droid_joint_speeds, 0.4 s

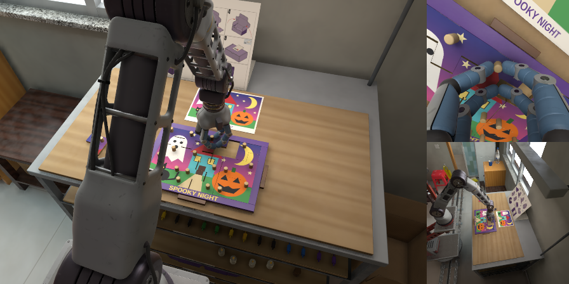R joints 3 36 114 0 31 52, 746 -30 922, -2 0 -100, 56 -83 -1, 8, tips 18 -11 146, 18 13 147, -18 7 144, -18 -6 144. Torso joints 480. Base. Camera 156 -192 1677, 60 17 -78, 26 -97 -1

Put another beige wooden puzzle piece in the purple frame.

[0.00, 0.00, 0.00, 0.00, 0.00, 0.00, 0.91, 0.000, -0.004, 0.001, 0.000, 0.009, 0.001, 0.000, 0.008, 0.001, 0.000, -0.008, 0.001, 0.000, 0.000, 0.000, 0.000]
